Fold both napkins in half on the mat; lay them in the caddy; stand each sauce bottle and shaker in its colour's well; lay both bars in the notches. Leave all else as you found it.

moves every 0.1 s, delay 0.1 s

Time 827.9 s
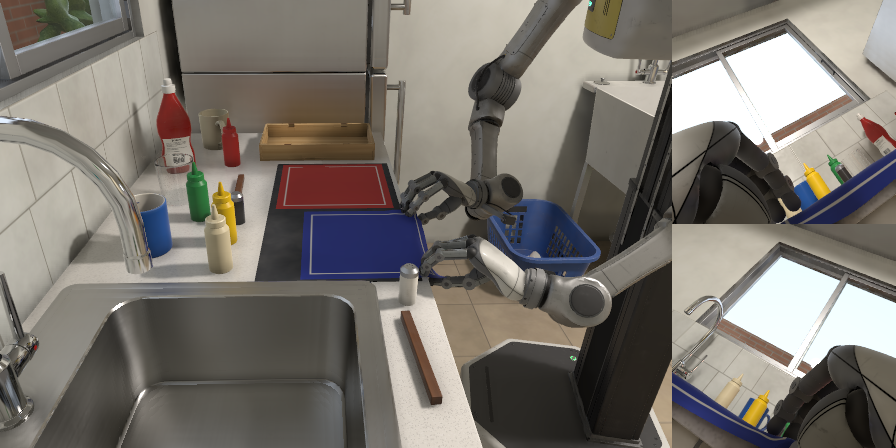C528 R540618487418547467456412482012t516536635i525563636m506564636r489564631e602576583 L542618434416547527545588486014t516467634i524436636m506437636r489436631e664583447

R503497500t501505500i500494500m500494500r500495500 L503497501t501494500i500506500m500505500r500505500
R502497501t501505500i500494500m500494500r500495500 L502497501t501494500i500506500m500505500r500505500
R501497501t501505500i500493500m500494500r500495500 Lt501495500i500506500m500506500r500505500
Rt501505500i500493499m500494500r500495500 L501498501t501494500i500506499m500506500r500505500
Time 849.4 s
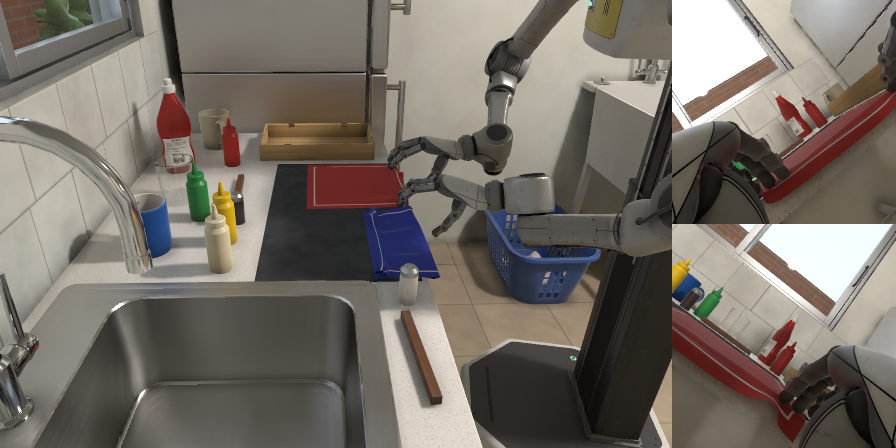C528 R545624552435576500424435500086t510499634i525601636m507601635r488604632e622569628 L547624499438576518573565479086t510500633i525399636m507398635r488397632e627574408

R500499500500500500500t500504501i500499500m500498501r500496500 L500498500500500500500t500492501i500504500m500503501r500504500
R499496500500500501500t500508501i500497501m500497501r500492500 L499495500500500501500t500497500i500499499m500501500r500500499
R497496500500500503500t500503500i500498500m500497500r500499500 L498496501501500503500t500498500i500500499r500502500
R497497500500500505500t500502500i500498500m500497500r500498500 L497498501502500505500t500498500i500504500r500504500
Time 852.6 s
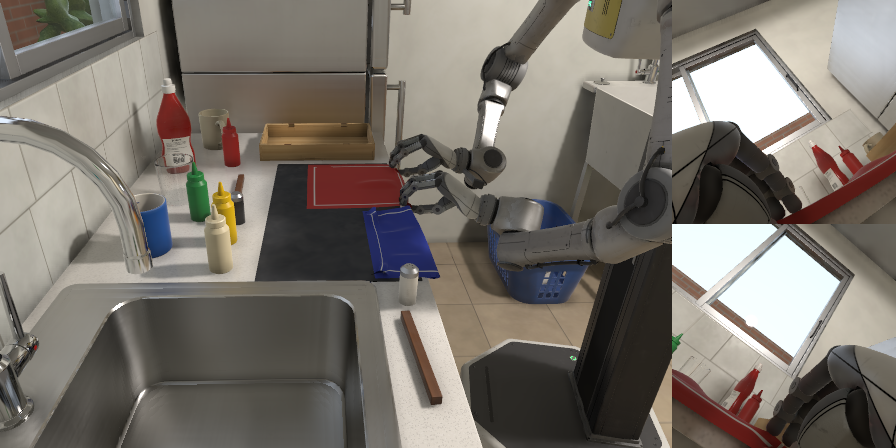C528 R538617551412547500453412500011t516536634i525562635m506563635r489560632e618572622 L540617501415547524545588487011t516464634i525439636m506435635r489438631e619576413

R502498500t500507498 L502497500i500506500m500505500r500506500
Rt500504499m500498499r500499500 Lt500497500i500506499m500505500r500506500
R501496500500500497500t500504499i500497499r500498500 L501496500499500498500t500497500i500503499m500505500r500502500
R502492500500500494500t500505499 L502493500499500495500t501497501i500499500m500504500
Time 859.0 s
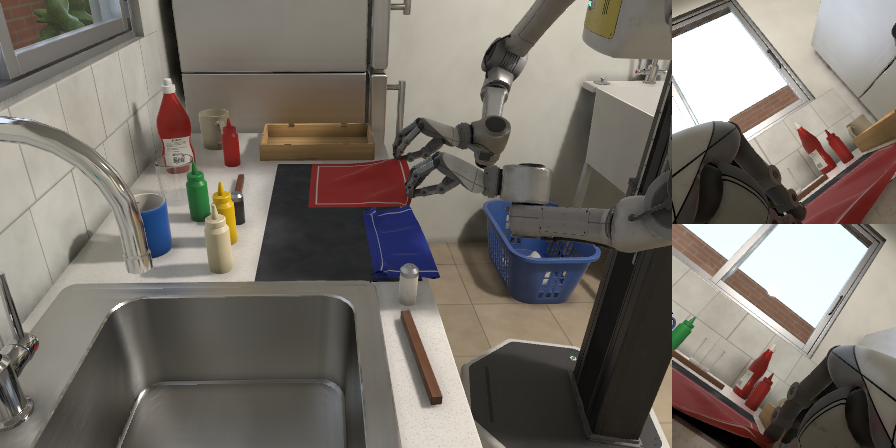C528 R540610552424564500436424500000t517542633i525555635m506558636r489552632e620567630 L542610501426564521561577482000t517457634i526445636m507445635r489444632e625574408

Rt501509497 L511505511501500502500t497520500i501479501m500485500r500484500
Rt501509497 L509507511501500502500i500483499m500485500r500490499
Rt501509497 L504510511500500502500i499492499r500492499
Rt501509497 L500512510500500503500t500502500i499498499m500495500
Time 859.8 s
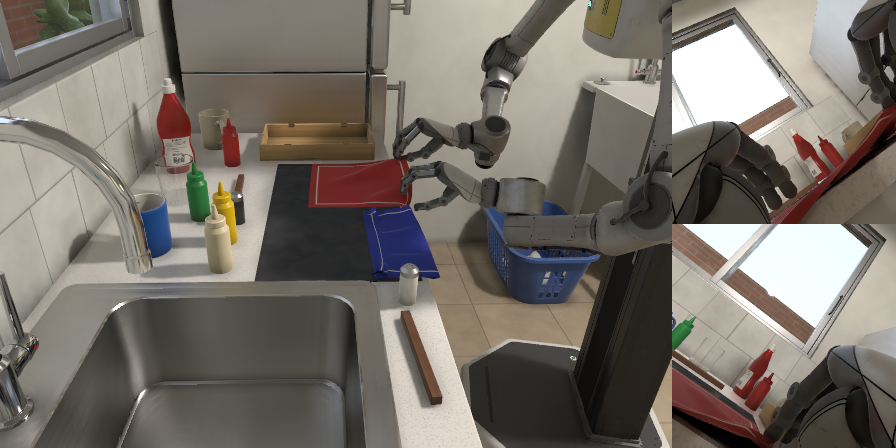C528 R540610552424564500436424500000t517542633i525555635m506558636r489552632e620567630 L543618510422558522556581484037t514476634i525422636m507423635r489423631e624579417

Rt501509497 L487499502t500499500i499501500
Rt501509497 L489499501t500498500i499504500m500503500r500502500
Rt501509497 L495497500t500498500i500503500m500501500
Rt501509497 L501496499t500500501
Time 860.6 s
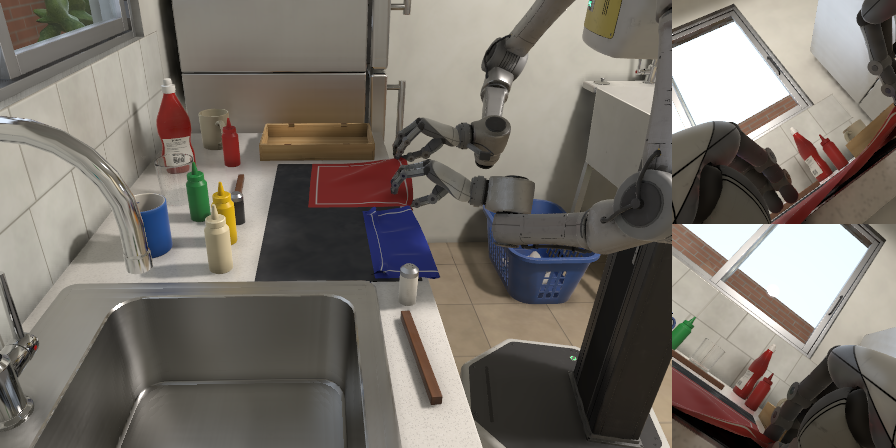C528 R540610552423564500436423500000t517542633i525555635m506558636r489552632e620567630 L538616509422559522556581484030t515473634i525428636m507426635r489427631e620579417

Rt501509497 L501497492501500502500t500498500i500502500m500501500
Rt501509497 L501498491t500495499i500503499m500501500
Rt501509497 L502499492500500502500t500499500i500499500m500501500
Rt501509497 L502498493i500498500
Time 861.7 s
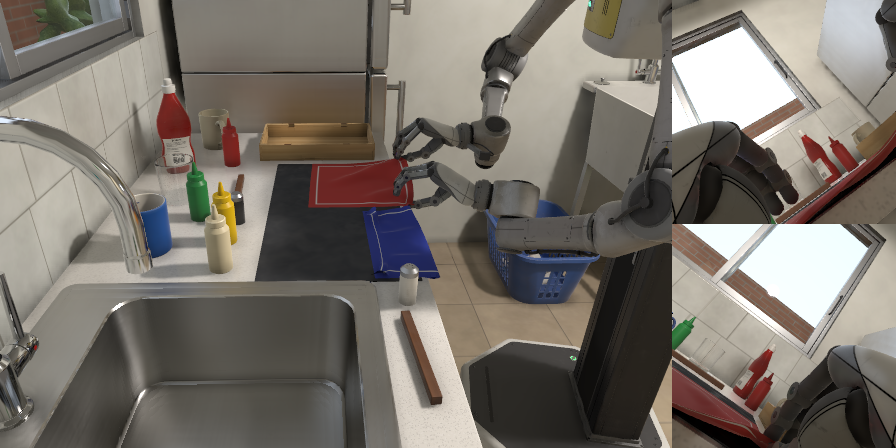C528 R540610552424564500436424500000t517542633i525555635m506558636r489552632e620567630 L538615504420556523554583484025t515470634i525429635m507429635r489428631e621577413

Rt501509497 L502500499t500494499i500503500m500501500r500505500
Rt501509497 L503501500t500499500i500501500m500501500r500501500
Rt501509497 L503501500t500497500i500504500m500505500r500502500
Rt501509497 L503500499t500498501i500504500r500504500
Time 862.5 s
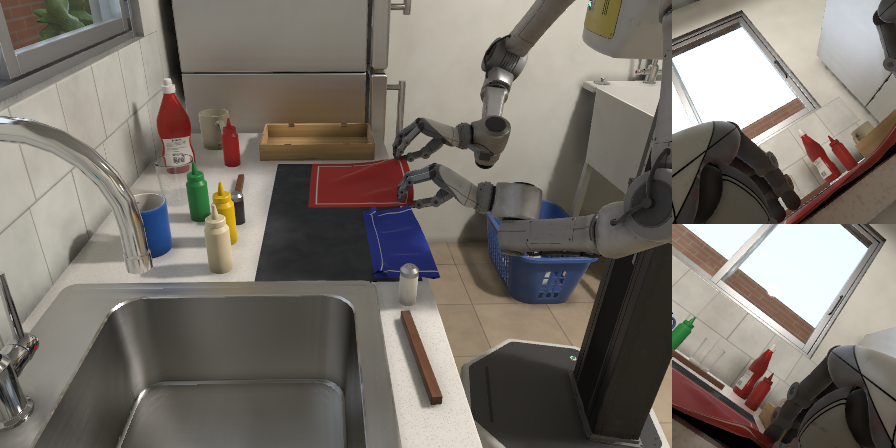C528 R540610552424564500436424500000t517542633i525555635m506558636r489552632e620567630 L539616503420556523554583484011t516464634i525435635m507437635r489437631e621577412

Rt501509497 Lt500499500i500501500m500501500r500503500
Rt501509497 Lt500495498i500503499m500502499r500505500
Rt501509497 Lt500498500i500503500m500503500r500503500
Rt501509497 Lt500497500i500504500m500505500r500504500
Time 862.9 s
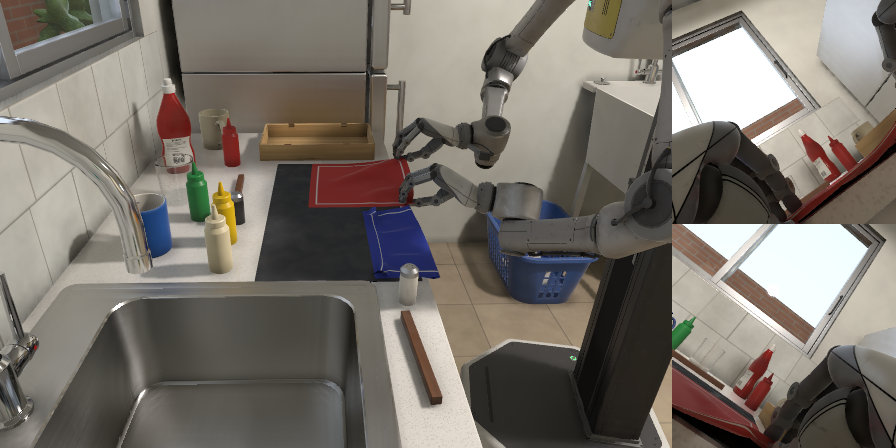C528 R540610552424564500436424500000t517542633i525555635m506558636r489552632e620567630 L540616503420556523554583484004t517459634i525439635m507440635r489441631e622577413

Rt501509497 Lt500499501i500504500r500505500
Rt501509497 Lt500497501i500505500m500505500r500505500
Rt501509497 Lt501496500i500505500m500505500
Rt501509497 Lt501494500i500506499
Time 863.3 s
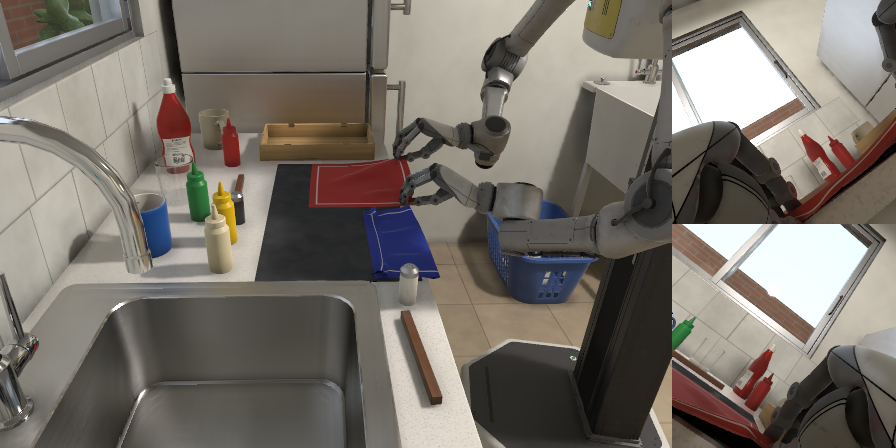C528 R540610552424564500436424500000t517542633i525555635m506558636r489552632e620567630 L540616503420556523554583484000t517458635i525443636m507444636r489447631e622577413

Rt501509497 Li499503499m500502499r500501500
Rt501509497 Lt501490497i498505498m500504498
Rt501509497 Lt502485495i498508497m499507497
Rt501509497 Lt502482494i498509497m499507497
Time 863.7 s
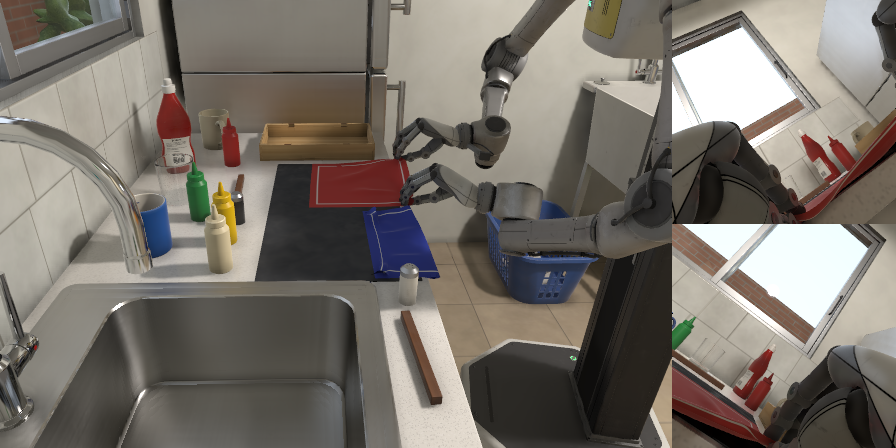C528 R540610552424564500436424500000t517542633i525555635m506558636r489552632e620567630 L540616503420556523554583484000t517459636i525445636m507445637r489449631e622577413

Rt501509497 Lt502482494
Rt501509497 L501498499t502482494e496499498
Rt501509497e496499500 L502493499499500497500t502482494
Rt501509497 L503488500498500494500t502482494
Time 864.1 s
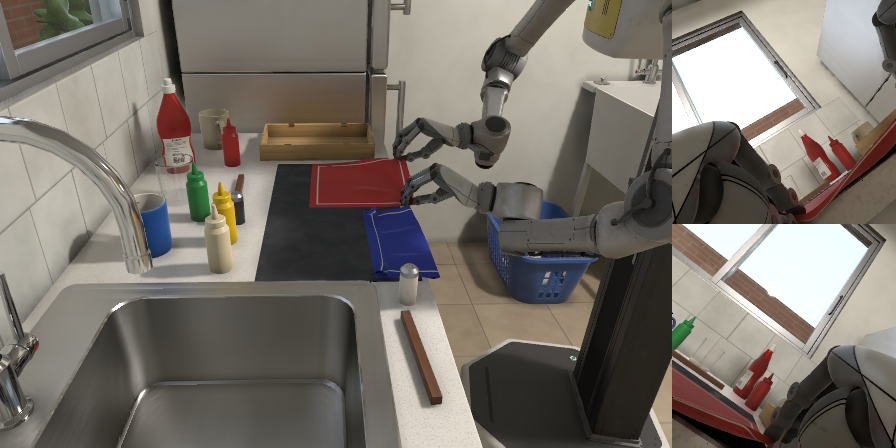C528 R540610552424564500436424500000t517542633i525555635m506558636r489552632e620567630 L540616503420556523554583484000t517459636i525446636m506447636r489449631e621577412

Rt501509497 L504486500498500494500t502482494
Rt501509497 L504487500499500495500t502482494
Rt501509497 L503492500500500497500t502482494
Rt501509497 L502497499500500499500t502482494
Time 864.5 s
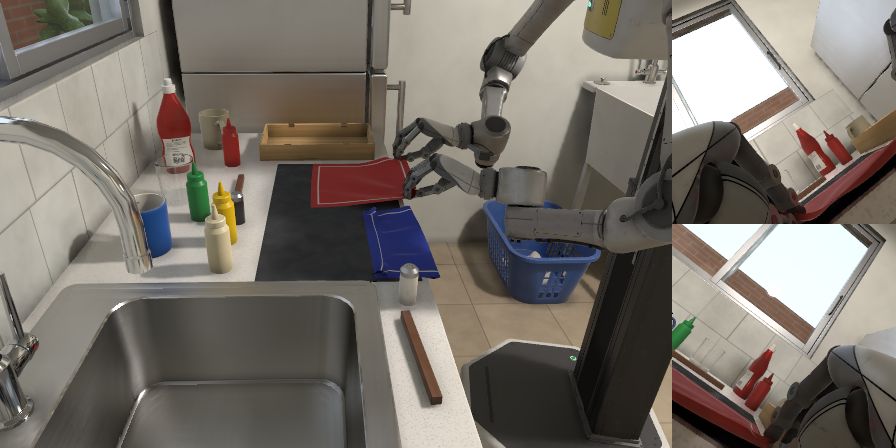C528 R540610552423564500436423500000t517542633i525555635m506558636r489552632e619567630 L541611503426564521561577482000t517459636i525446636m507447636r489449631e624576410

Rt501509497 Lt502482494
Rt501509497 Lt502482494
Rt501509497 Lt502482494
Rt501509497 Lt502482494
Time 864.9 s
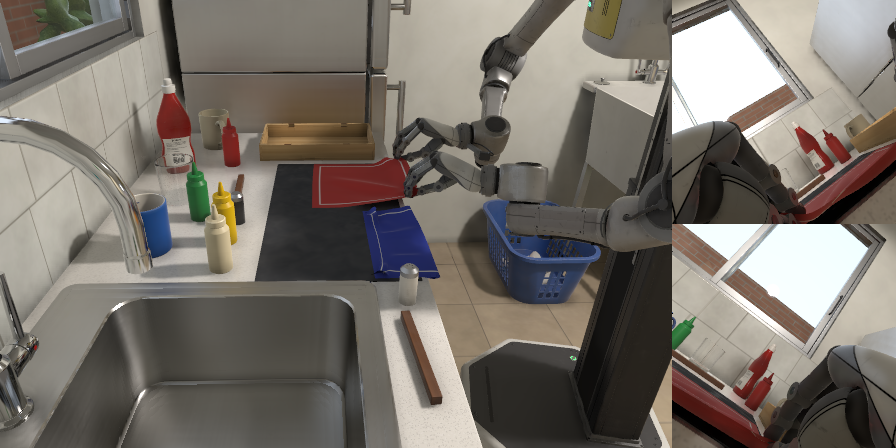C528 R540610552424564500436424500000t517542633i525555635m506558636r489552632e619567630 L541611503427564521562576482000t517459636i525446636m507447636r489449631e624575409

Rt501509497 Lt502482494
Rt501509497 Lt502482494
Rt501509497 Lt502482494
Rt501509497 Lt502482494
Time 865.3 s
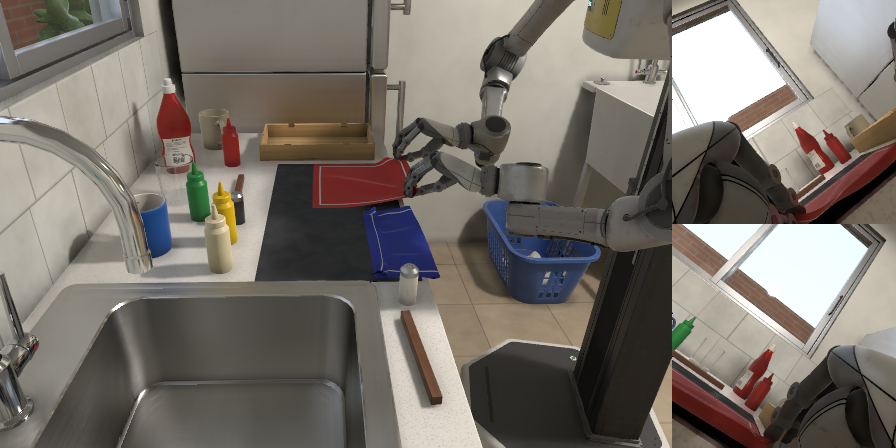C528 R540610552424564500436424500000t517542633i525555635m506558636r489552632e619567630 L541611503426564521562577482000t517459636i525446636m507447636r489449631e624575409

Rt501509497 Lt502482494
Rt501509497 Lt502482494
Rt501509497 Lt502482494
Rt501509497 Lt502482494
Rt501509497 Lt502482494
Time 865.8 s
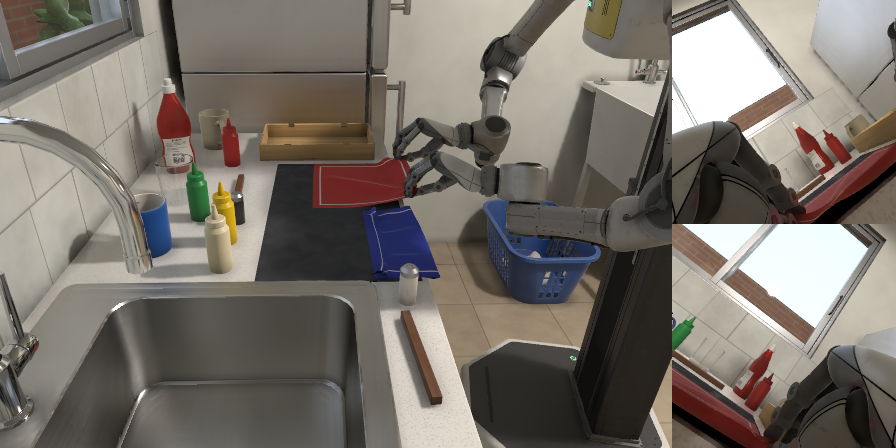C528 R540610552424564500436424500000t517542633i525555635m506558636r489552632e619567630 L541611503426564521562577482000t517459636i525446636m507447636r489449631e624575409

Rt501509497 Lt502482494
Rt501509497 Lt502482494
Rt501509497 Lt502482494
Rt501509497 Lt502482494
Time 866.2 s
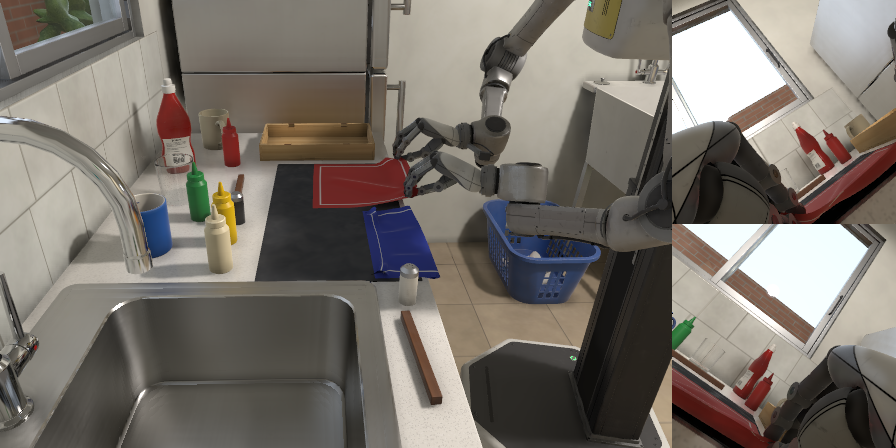C528 R540610552424564500436424500000t517542633i525555635m506558636r489552632e619567630 L541611503426564521562577482000t517459636i525446636m506447636r489449631e624575409

Rt501509497 Lt502482494
Rt501509497 Lt502482494
Rt501509497 Lt502482494
Rt501509497 Lt502482494
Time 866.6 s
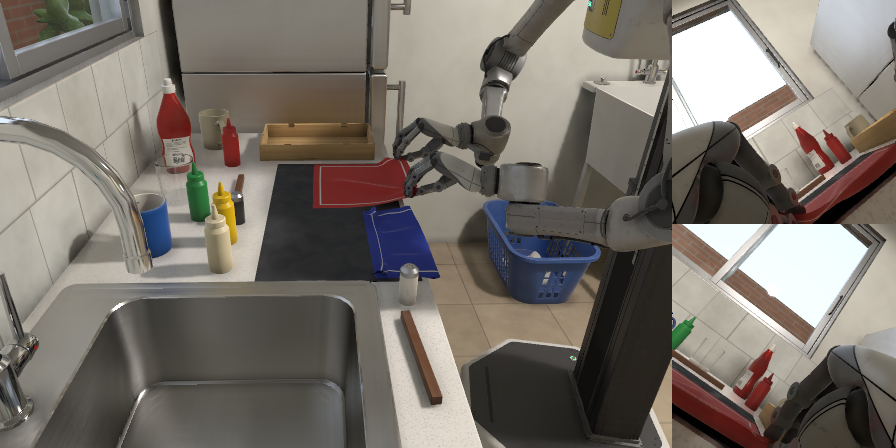C528 R540610552424564500436424500000t517542633i525555635m506558636r489552632e619567630 L541611503426564521562577482000t517459636i525446636m506447636r489449631e624575409

Rt501509497 Lt502482494
Rt501509497 Lt502482494
Rt501509497 Lt502482494
Rt501509497 Lt502482494
Rt501509497 Lt502482494
Rt501509497 Lt502482494
Rt501509497 Lt502482494
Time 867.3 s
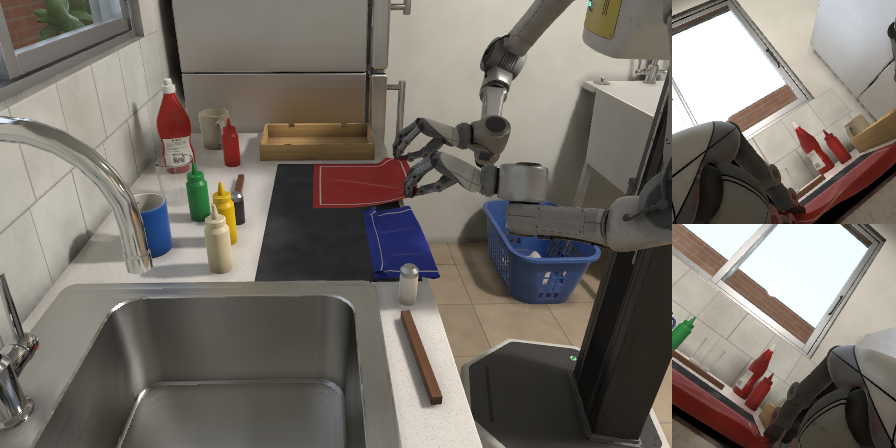C528 R540610552424564500436424500000t517542633i525555635m506558636r489552632e619567630 L541611503426564521562577482000t517459636i525446636m506447636r489449631e624575409

Rt501509497 Lt502482494
Rt501509497 Lt502482494
Rt501509497 Lt502482494
Rt501509497 Lt502482494
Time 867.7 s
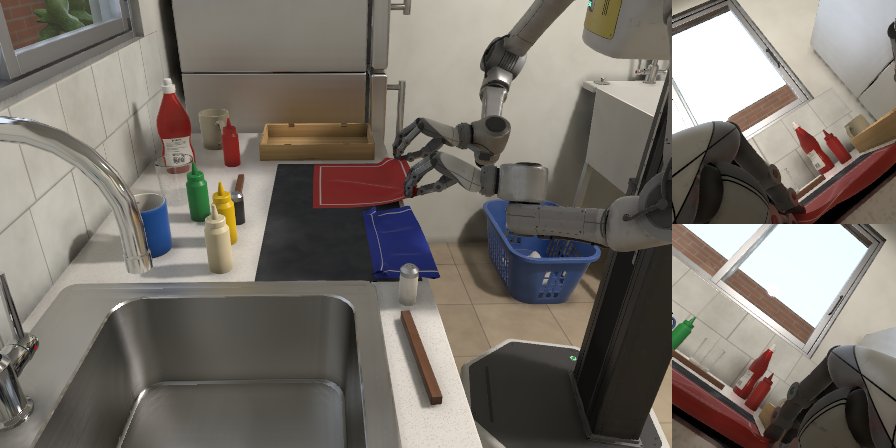C528 R540610552424564500436424500000t517542633i525555635m506558636r489552632e619567630 L541611503426564521562577482000t517459636i525445636m506447636r489449631e624575409

Rt501509497 Lt502482494
Rt501509497 Lt502482494
Rt501509497 Lt502482494
Rt501509497 Lt502482494
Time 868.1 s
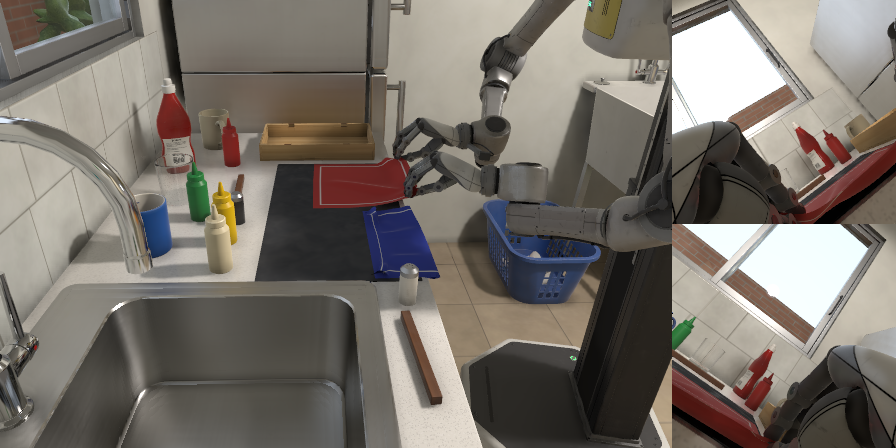C528 R540610552424564500436424500000t517542633i525555635m506558636r489552632e619567630 L541611503426564521562577482000t517459636i525445636m506447636r489449631e624575409

Rt501509497 Lt502482494
Rt501509497 Lt502482494
Rt501509497 Lt502482494
Rt501509497 Lt502482494
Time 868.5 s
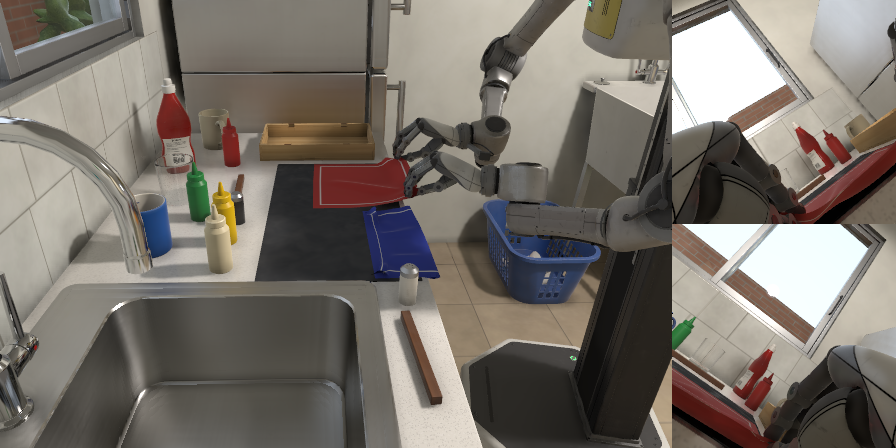C528 R540610552424564500436424500000t517542633i525555635m506558636r489552632e619567630 L541611503426564521562577482000t517459636i525445636m506447636r489449631e624575409

Rt501509497 Lt502482494
R506496500500500501500t501509497 L505496500500500501500t502482494
R513491500500500502500t501509497 L512491500501500503500t502482494
R518486501500500503500t501509497 L519486500501500504500t502482494
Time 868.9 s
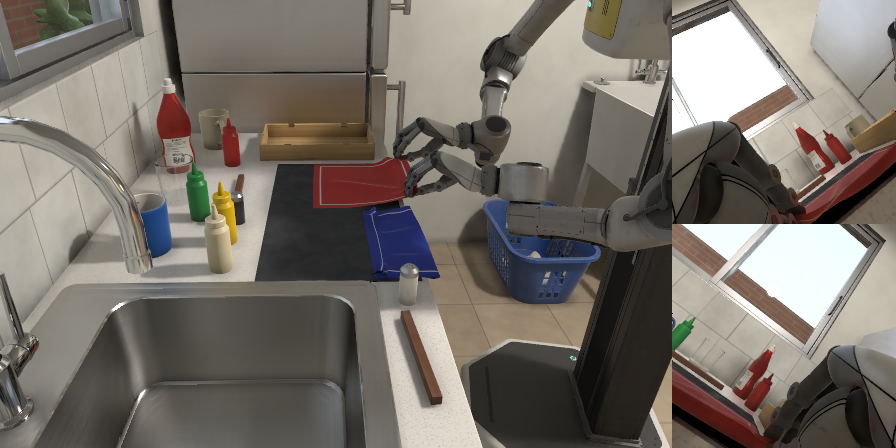C528 R541610552423564500436423500000t517542633i525555635m506558636r489552632e620567630 L542610503426564521561577482000t517459636i525445636m506447636r489449631e625575409

R521483501500500503500t501509497 L522483501501500505500t502482494
R522483501500500503500t501509497 L523483501502500505500t502482494
R522484500500500504500t501509497e508498505 L523483501502500505500t502482494
R522484500500500504500t501509497e507498505 L522483500502500506500t502482494
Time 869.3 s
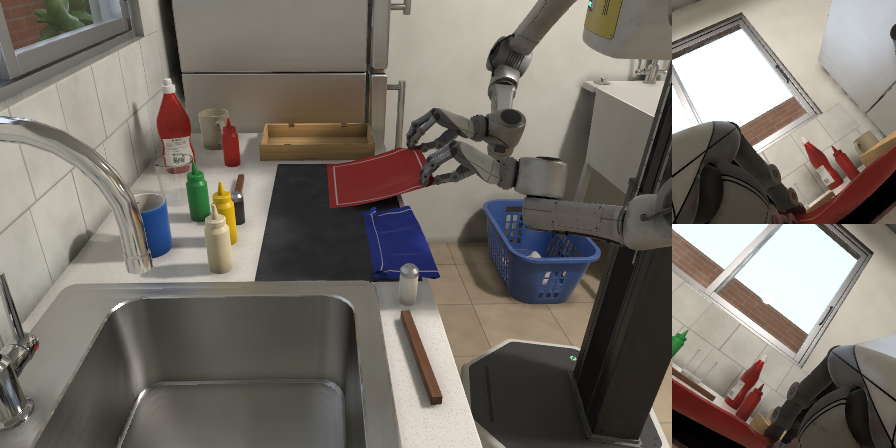C528 R549603552421561500439421500000t517542633i525555635m506558636r489552632e625567633 L551603503422559522556581484000t517459636i525445636m506447636r489449631e630574407

R522484501500500503500t501509497e509499505 L521484500501500506500t502482494
R519485501500501503500t501509497 L520485500501500505500t502482494
R516488500500500503500t501509497 L517488500501500504500t502482494
R510493500t500508498 L510492500t502482494
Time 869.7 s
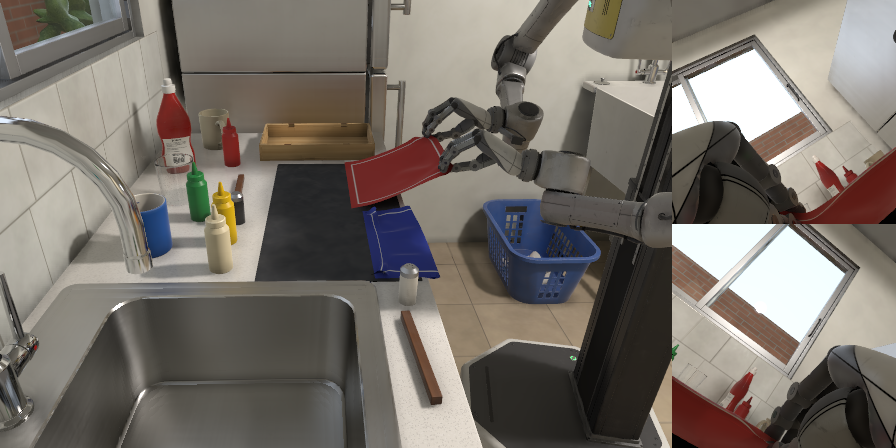C528 R558596553418557500443418500000t517543633i525555635m506556635r489552632e629566636 L560596504418552523550585485000t517459636i525445636m506447636r489449631e635573406

R504497500t500507498 Lt502482494
R501499500t500507497i499495498 Lt502482494
Rt500507497m500498499 Lt502482494
Rt500507497 Lt502482494
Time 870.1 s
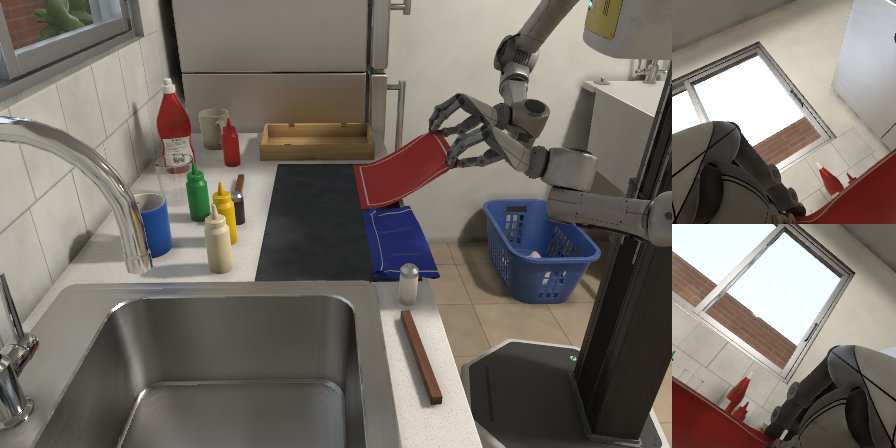C528 R561594553417556499444417500000t518544633i525556635m506555635r489552632e630566636 L562594504417550523548586486000t517459636i525446636m506447636r489449631e636573405

Rt500507498 L502499499t502482494
R502499500t500508498 Lt502482494
R504499500t500508498 L503499500t502482494
R506500500t500507497 L504499500t502482494
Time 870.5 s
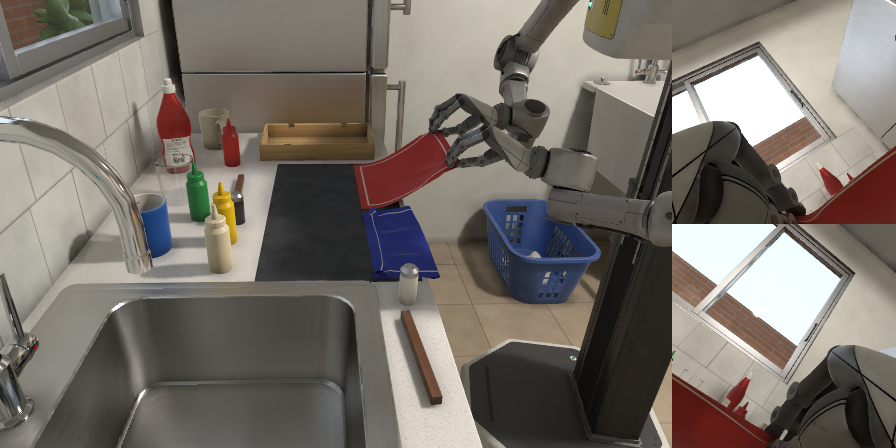C528 R561594553417556499444417500000t518544633i525556635m506555634r489552632e630566636 L562594503417550524548586486000t517459636i525445636m506447636r489449631e636573405

R507500500t500507497i498494498 L505500500t502482494
R506499500t500507497 L504500500t502482494
Rt500508498 Lt502482494
Rt500508498 L501499500t502482494
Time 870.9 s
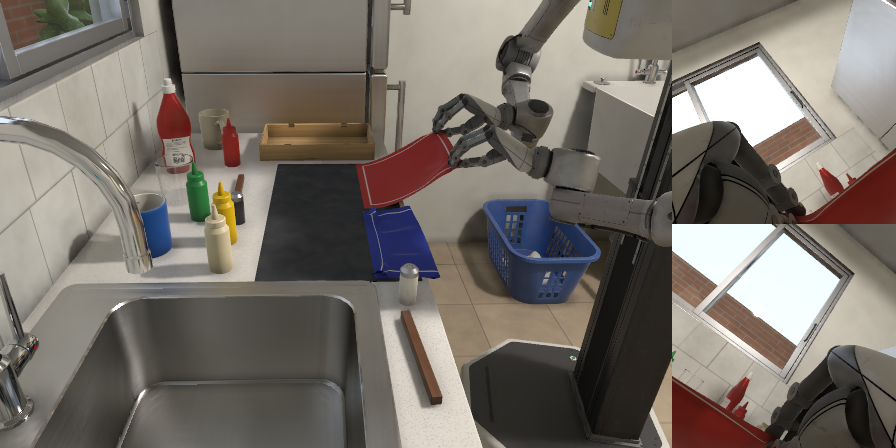C528 R563594553417556499444417500000t518544633i525555635m506555634r489552632e632566637 L563594504417550523548586486000t517459636i525445636m506447636r489449631e637573405

Rt500508497 Lt502482494
Rt500508497 Lt502482494
Rt500508497m500498499 Lt502482494
Rt500508497 Lt502482494
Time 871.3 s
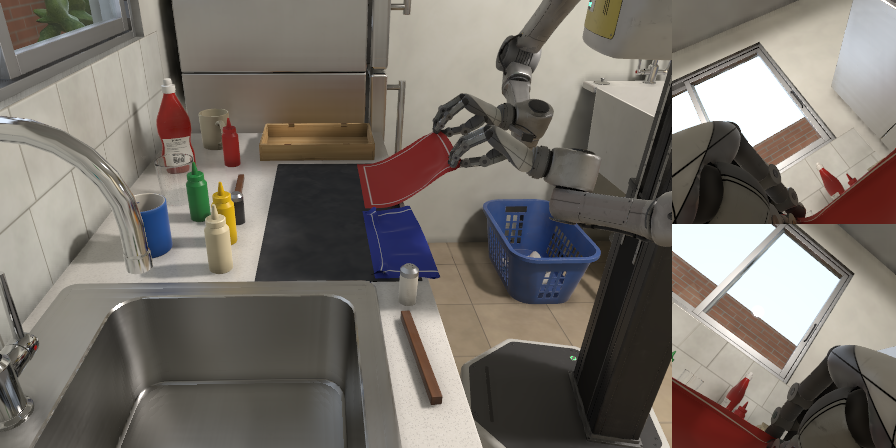C528 R563594553417556499444417500000t518544633i524556635m506555634r489552632e632566637 L563594504417550524548586486000t517458636i525445636m506447636r489449631e637573405

Rt500508497 Lt502482494
R500499500500501499500t500508497 L500499499500500499500t502482494
R497497500500501496500t500508497 L497497499499500496500t502482494
R494495499500500493500t500508497 L495494500498500492500t502482494
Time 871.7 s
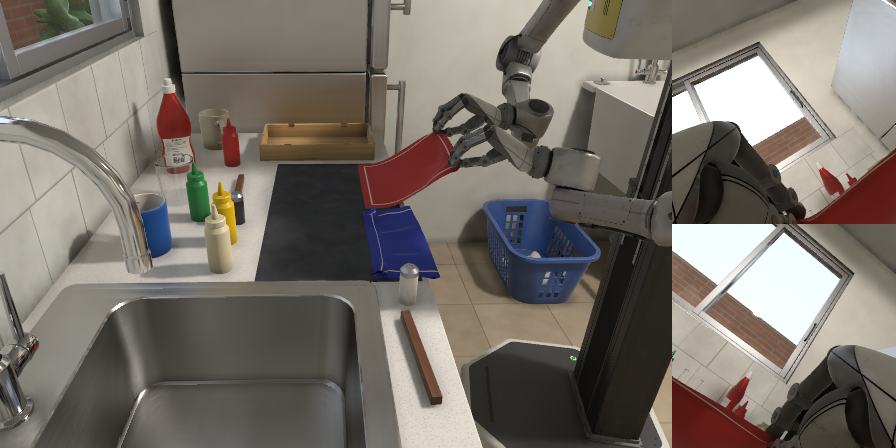C528 R563594553418557500443418500000t518544633i524556635m506555634r489552632e632566636 L563594504417551523549586486000t517458636i525445636m506447636r489449631e637573405

R492493500500500490500t500508497e492494504 L493493500497500490500t502482494
R491493500500500488500t500508498 L491493500496500489500t502482494
R490493500500500488500t500508498 L490493499496500487500t502482494
R488493500500500488500t500508497 L490493499496500487500t502482494e499504505
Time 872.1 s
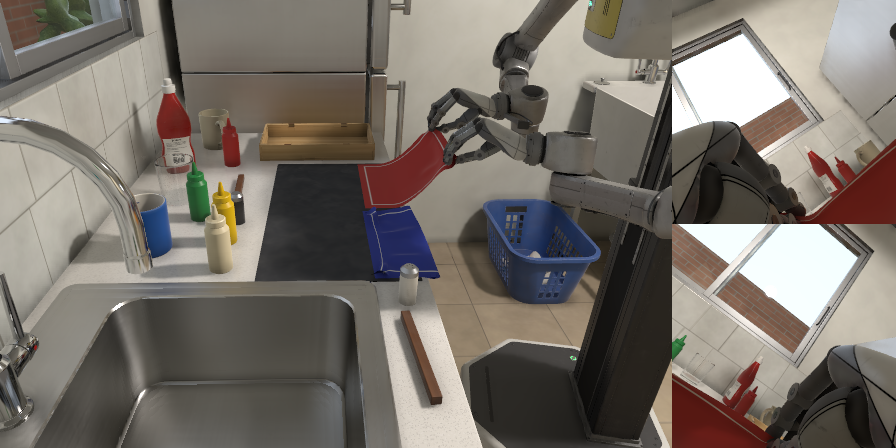C528 R559592553427568500432427500000t518544633i524556635m506555634r489552632e629564638 L560592503426563521561577482000t517458636i525445636m506447636r489449631e639573405

R487494500500500486500t500508497i499493498 L489493499496500486500t502482494e493505507
R487494500500500486500t500508497m500497499 L487494499496500486500t502483494e488506509
R486494500500500486500t500508497 L486495500496499486500t502483494e482506510
R485495500500500486500t500508497 L486495500495499485500t502483494e475507511
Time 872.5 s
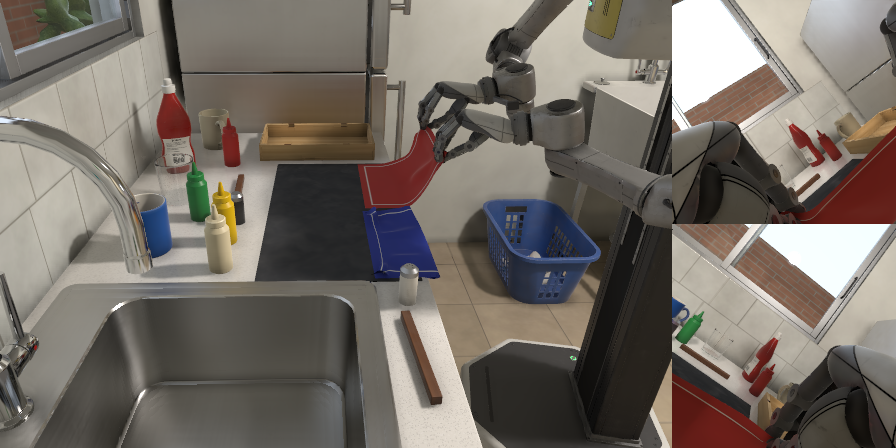C528 R554591553442582500418442500000t518544633i525555636m506555634r489552632e623562638 L555590503441579517576561478000t517458636i525445636m506447636r489449631e637575408

R485496500500500486500t500509497 L486496499495500485500t502483495e470506511
R484497500500500485500t501509497 L486498499495500485500t502483495e467505511
R483498500500500485500t501509497 L485498500495500485500t502483494e463503512
R483499500500500485500t501509497 L484499500495500485500t502483494
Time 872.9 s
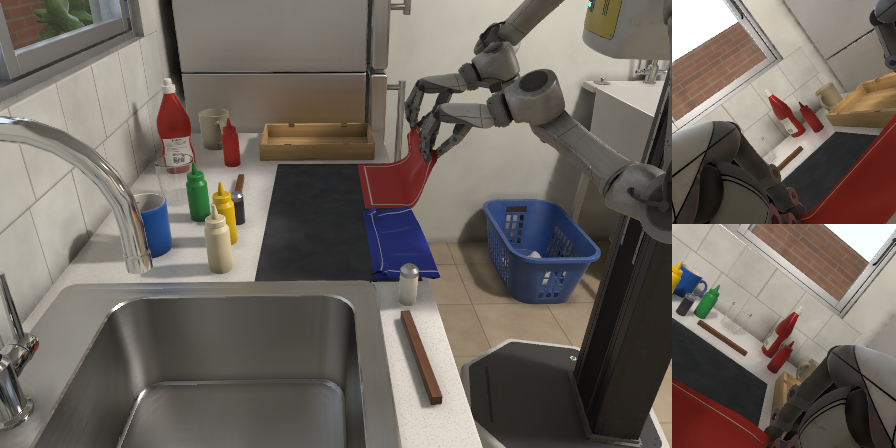C528 R547590553462592500408462500000t518544633i525555636m507555635r489552632e614558638 L549590503461591512588541475000t517458636i525445636m506447636r489449631e624577412

R482500500500500485500t500509497 L483500499495499485500t502483494
R481502500500500486500t500509497e474484497 L482502499495499485500t502483494
R480504501500500486500t500509497 L481503499495500485500t502483494
R479505501500500486500t500509497 L480505499495500486500t502483494
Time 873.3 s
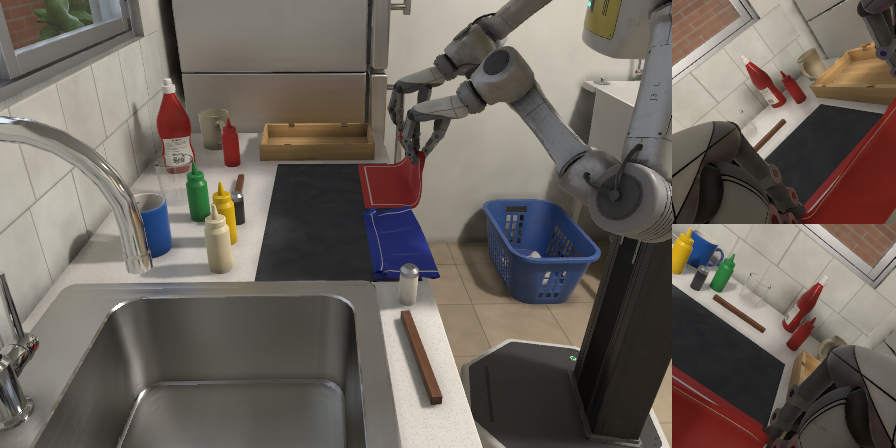C528 R540591553484599500401484500000t518544633i525555636m507555635r489552632e603553636 L542591502483598505595518473000t517458636i525445636m506447636r489449631e608577417

R479506500500500486500t500509497 L479507499496500486500t502483494
R478508500500500487500t500508497 L479508499496500486500t502483494
R478510501500500487500t500508497 L480510499496500487500t502483494
R479513501500500487500t500508497 L480513499496500488500t502483494
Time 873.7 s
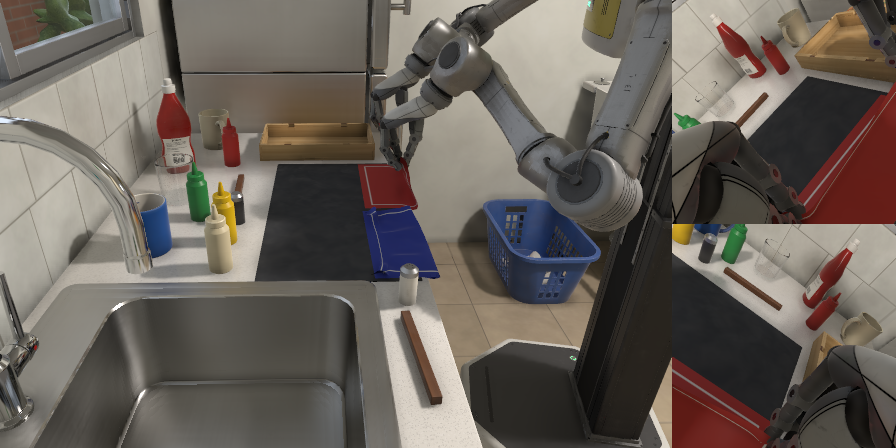C528 R531595553505600500400505500000t518544633i525555636m507555635r489552632e593547633 L533595502505600499596495472000t517458635i525445636m506447636r489449631e594574422

R479517501500500488500t500508497e480491488 L481517498496500489500t502483494
R481522502500501490500t500508497e483495486 L482521498497500490500t502483494e480493508
R484525501500501492500t500508497 L485525499497500491500t502483494
R488525501500500494500t500508497 L489525499498500494500t502483494
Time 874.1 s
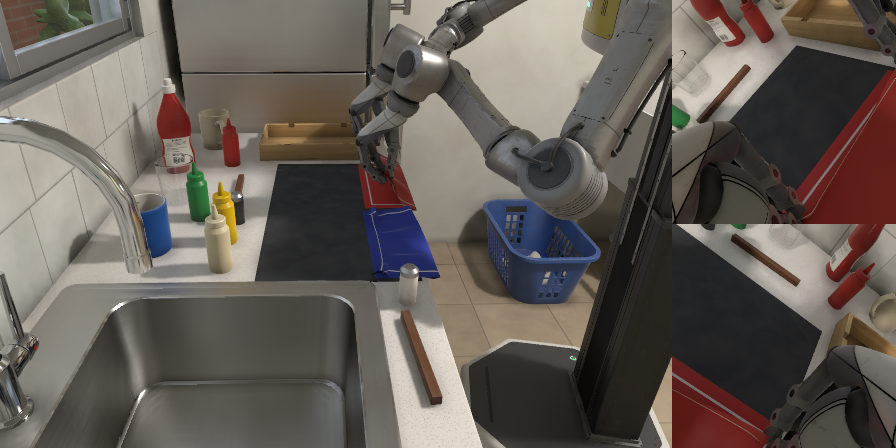C528 R522603553524597500403524500000t518544633i525555636m507555635r489552632e585544627 L525603501523597493593476473000t517458635i525445636m506447636r489449631e585571426

R494521501500500497500t500508497 L494521499499500497500t502483494
R498515502500500499500t500508497 L499515499t502483494
Rt500508497 L501507499t502483494
R501502502t500508497 Lt502483494
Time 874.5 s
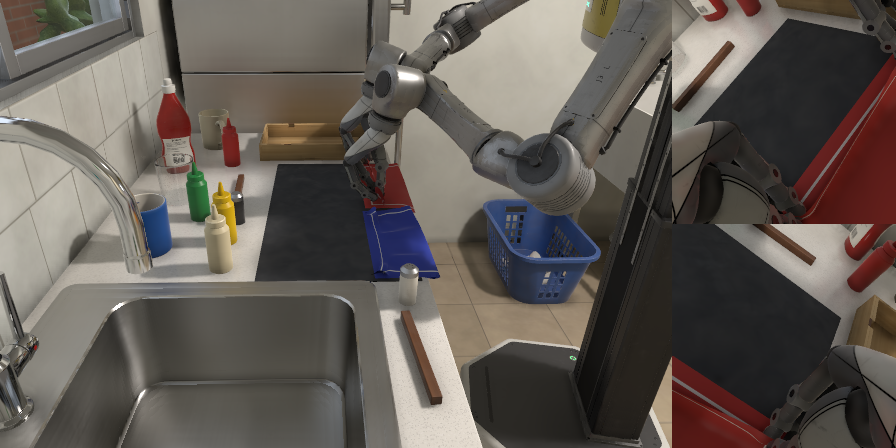C528 R519612553532595500405532500000t518544633i525555636m507555635r489552632e583546622 L522612501530595492591468473000t517458635i525444636m506447636r489449631e583571429

Rt500508497 Lt502483494
Rt500508497 Lt502483494
Rt500508497 Lt502484495
Rt500504499i499498499m500501500r500504500 Lt501489496i499505498m500500498r500495500
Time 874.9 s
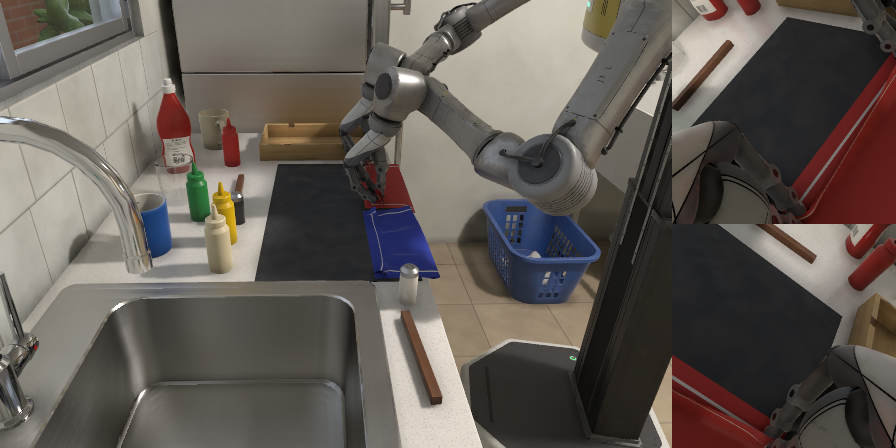C528 R518612553531595500405531500000t518544633i525555636m507555635r489552632e583546622 L522612501530595492591469473000t517458635i526444636m506447636r489449631e583571429

Rt499494501i500508500m500510501r500509500 Lt499502498i500491501m500490499r500488501
Rt498487501i500515500m500515500r500522502 Lt498512499i500487499m500483500r500485500
Rt498485501i500515500m500514501r500516500 Lt498515500i499486499m500486500r500484500
Rt498491500i500509500m500508500r500509499 Lm500491500r500490499
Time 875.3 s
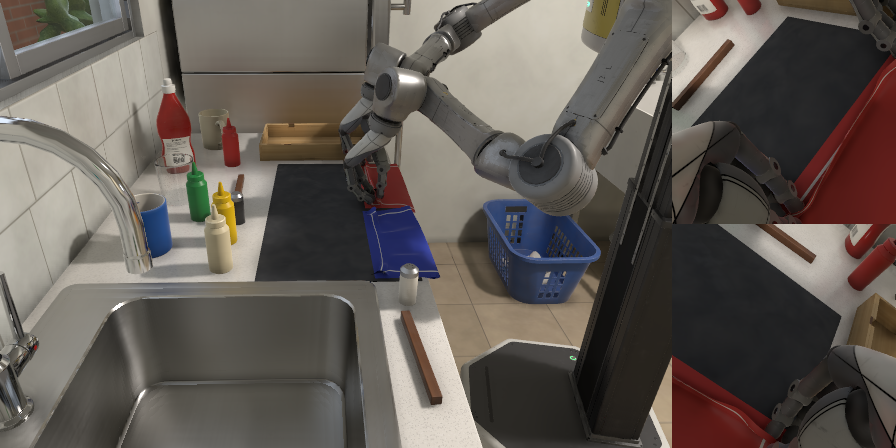C528 R518612553531595500405531500009t517539634i525563636m507564635r489563632e583546622 L522612500530595491591469473006t517460634i525437636m507437635r489438632e583571428

Lr500495500
Lt500501500
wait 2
R501499500
R500498500 L499499500
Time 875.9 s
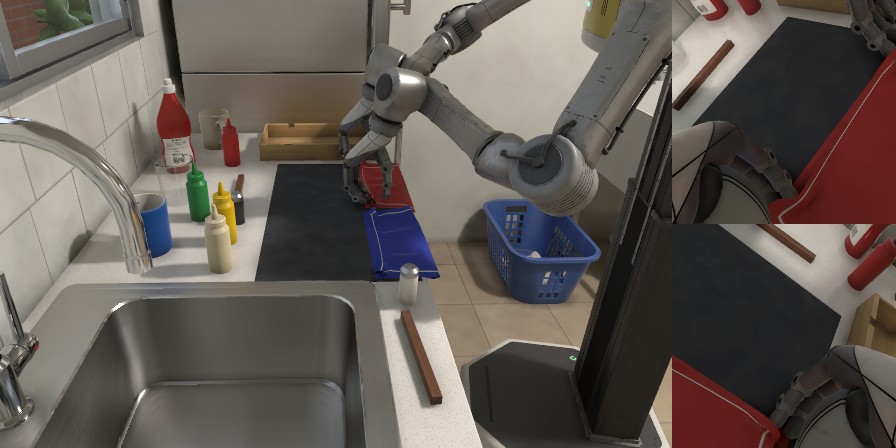C528 R518613553531595500405531500026t515530634i525572636m507572635r489572631e584546623 L522612501530595491591469473026t515471634i525428635m507428635r489428631e583571428

R498498500 L498498500
R496498500 L496497500
R495497499 L495497500
R495496499 L495497500
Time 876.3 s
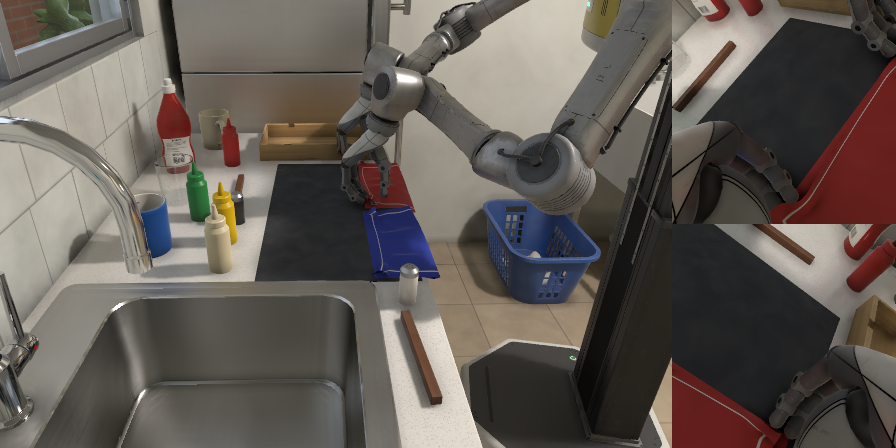C528 R517612553531595500405531500026t515530634i525572636m507572635r489572631e583546622 L520612500530595491591469473026t515471634i525428635m507428635r489428631e583571429

R496497500 L495497500
R497498500 L497497500
R498498500 L499497500
L500498500
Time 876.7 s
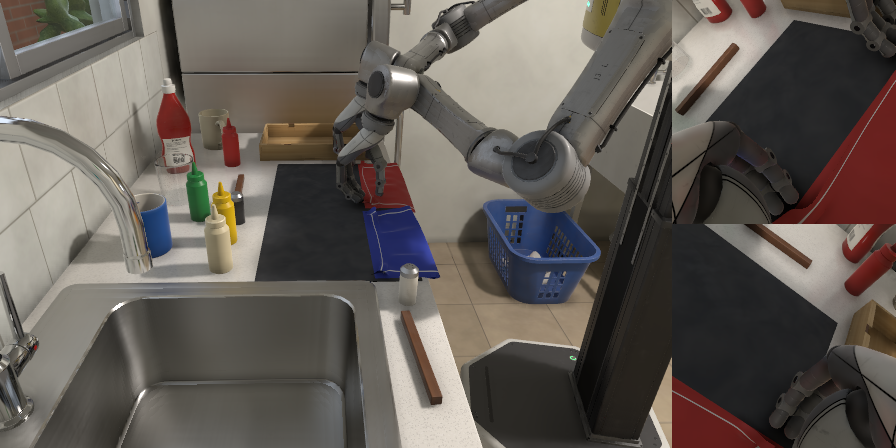C528 R515611553531595500405531500026t515530634i525572636m507572635r489572631e582545621 L518611500530595491591469473026t515471634i525428635m507428635r489428631e581570429

hold
hold
R499488500t500498500i500501500m500502500r500502500 L499488500t500501500i500499500m500499500r500499500
R497477500t499495500i500505500m500505500r500505500 L497477500t499504500i500495500m500495500r500495500
R498473500500500503500t499494500i500506500m500506500r500506500 L498473500500499503500t499506500i500494500m500494500r500494500
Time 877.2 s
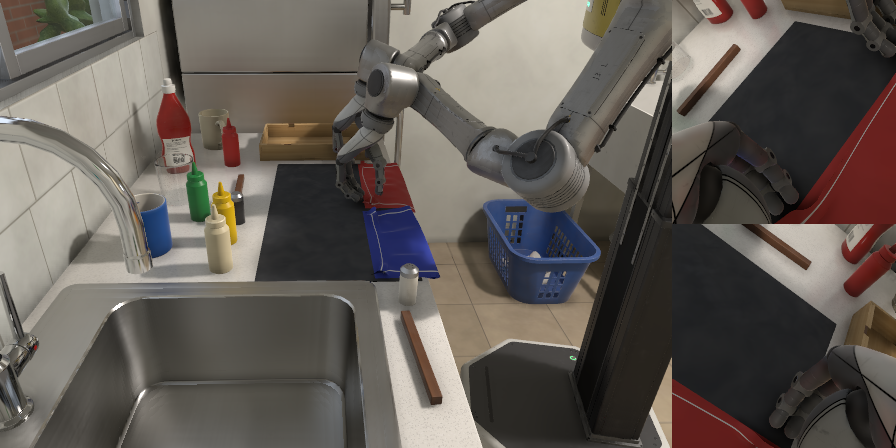C528 R514609553531595500405531500027t515529634i525572636m507572635r489573631e581544621 L517609500529595492591469473027t515471634i525428635m507428635r489428631e580570429

R503475500500500506500e500492509 L502475500501499506500
R511484500501500511500e509500512 L510484501503499511500
R517494499501501515500e518511512 L517494501504499515500
R521498499500501517500e524517512 L520498501504499517500
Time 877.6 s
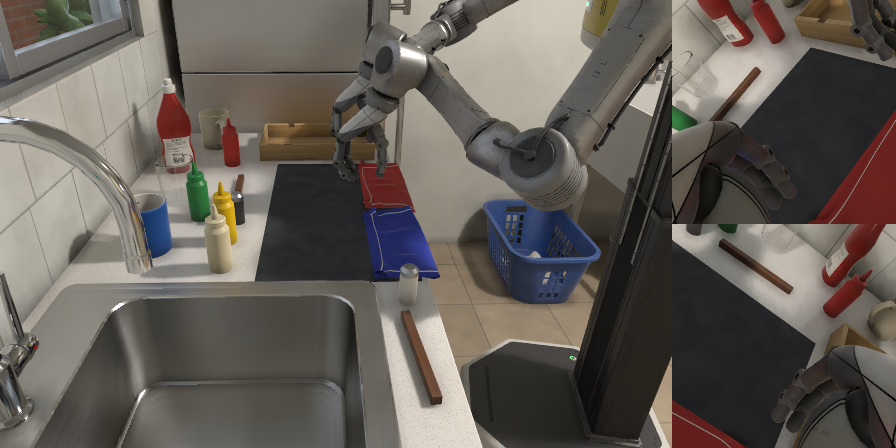C528 R514600553521598500402521500038t514524634i525578636m507578635r489578632e582541625 L518600501520598494594479474038t514476634i525422636m507422635r489422632e581569427

R521499499500500518500e526519510 L521499501504499517500
R521501499501500518500e526520508 L520501501504499517500
R520501499501500518500e526520506 L520501501504498517500
R520501498500500518500e527519505 L520501501504498518500
